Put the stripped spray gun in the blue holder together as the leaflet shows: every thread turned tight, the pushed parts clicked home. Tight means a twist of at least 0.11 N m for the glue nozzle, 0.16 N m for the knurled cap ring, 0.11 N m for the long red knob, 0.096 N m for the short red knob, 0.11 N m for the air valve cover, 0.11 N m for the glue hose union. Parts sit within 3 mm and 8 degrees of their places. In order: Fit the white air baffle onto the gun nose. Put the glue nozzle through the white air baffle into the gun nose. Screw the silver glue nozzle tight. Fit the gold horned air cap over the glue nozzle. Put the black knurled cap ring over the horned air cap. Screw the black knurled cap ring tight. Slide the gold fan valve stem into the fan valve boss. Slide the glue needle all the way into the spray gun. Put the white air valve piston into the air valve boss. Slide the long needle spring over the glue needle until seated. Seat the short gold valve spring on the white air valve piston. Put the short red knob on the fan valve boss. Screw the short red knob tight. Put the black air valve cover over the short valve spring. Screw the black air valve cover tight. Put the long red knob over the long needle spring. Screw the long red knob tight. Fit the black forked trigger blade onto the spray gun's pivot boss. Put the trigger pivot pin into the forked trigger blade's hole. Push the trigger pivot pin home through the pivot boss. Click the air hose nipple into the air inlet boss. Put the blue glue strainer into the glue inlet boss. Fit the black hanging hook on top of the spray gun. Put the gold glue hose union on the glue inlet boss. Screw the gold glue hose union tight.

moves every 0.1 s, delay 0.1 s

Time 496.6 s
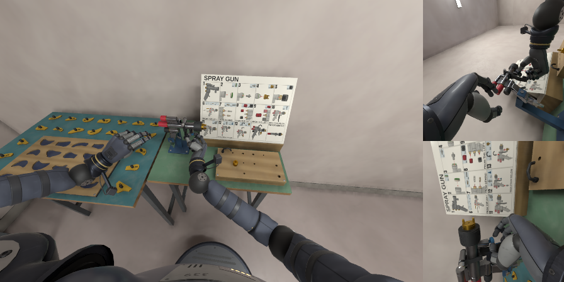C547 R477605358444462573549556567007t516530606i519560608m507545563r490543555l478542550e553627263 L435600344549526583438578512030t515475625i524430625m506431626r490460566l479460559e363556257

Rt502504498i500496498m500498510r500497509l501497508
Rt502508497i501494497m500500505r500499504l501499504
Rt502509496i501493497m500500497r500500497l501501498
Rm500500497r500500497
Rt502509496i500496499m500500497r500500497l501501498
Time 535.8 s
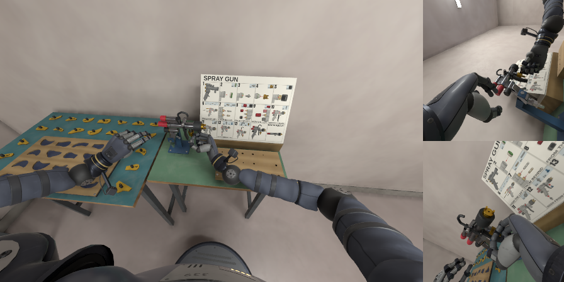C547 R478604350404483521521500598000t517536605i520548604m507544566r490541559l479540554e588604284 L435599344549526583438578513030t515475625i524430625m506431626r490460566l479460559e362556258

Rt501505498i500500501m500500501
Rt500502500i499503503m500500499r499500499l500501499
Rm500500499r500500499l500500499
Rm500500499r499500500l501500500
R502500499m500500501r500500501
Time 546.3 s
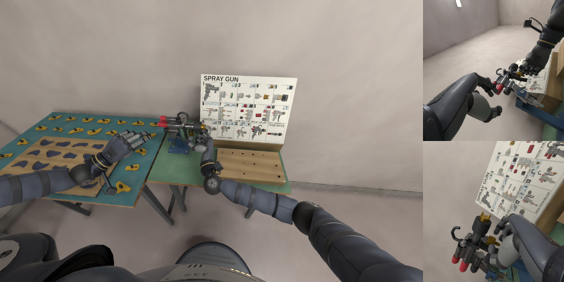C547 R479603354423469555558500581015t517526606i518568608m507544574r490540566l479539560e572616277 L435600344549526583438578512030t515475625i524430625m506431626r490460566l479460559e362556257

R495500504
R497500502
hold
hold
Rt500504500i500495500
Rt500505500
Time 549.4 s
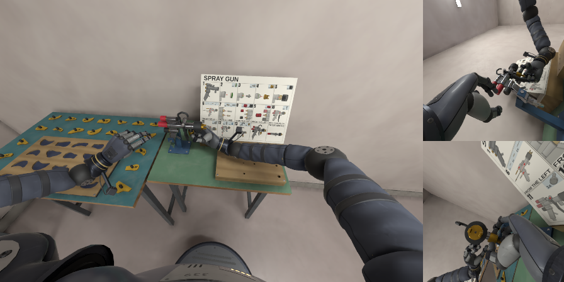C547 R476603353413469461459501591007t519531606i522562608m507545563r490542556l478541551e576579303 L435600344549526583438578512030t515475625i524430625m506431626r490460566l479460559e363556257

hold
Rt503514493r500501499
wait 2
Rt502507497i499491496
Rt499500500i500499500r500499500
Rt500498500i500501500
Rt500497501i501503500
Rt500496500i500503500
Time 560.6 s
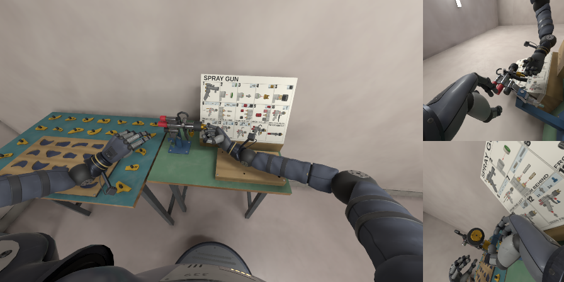C547 R490603355403478495495500600015t517526607i518568608m507544574r490540566l478539559e595591289 L435600344549526583438578512030t515475625i524430625m506431626r490460566l479460559e363556257

R519496489500516496500e508544452
R515496489501513497500e498541455
R512495490501511498500e497528467
R509495492500508499500e502511483
R507497495500506500500
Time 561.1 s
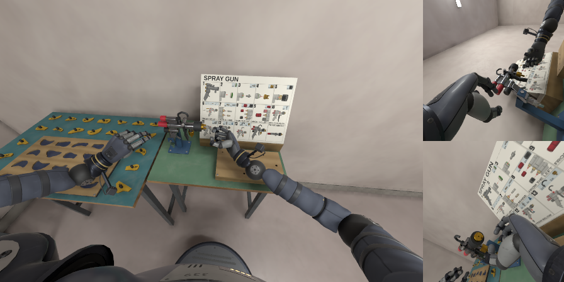C547 R499600350404483521521501598015t517526607i518568608m507544574r490540566l478539559e600611265 L435600344549526583438578512030t515475625i524430625m506431626r490460566l479460559e363556257

R504499497
hold
hold
hold
hold
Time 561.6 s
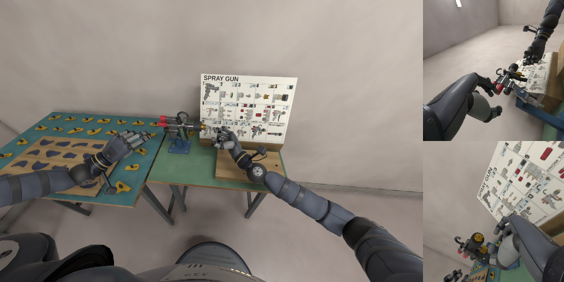C547 R500600349404483523523500597015t517526607i518568608m507544574r490540566l478539559e601610264 L435600344549526583438578512030t515475625i524430625m506431626r490460566l479460559e363556257

hold
hold
hold
hold
hold
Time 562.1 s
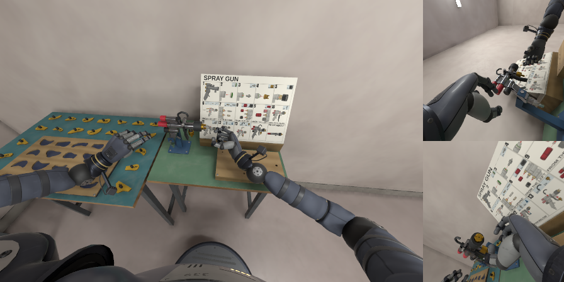C547 R500600349404483523523500597015t517526607i518568608m507544574r490540566l478539559e600610264 L435600344549526583438578512030t515475625i524430625m506431626r490460566l479460559e362556257

done
